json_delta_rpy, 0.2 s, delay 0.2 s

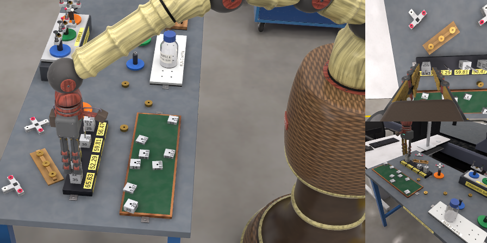R 792 269 91, 0 1 -100, -3 -100 -1, 37. Camera 529 1379 1231, -1 -75 -66, -100 -3 4

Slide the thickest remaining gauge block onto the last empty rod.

{"arm": {"position": {"x": -29.5, "y": 15.8, "z": 2.1}, "rotation": {"roll": 0.0, "pitch": 0.0, "yaw": -2.7}}}
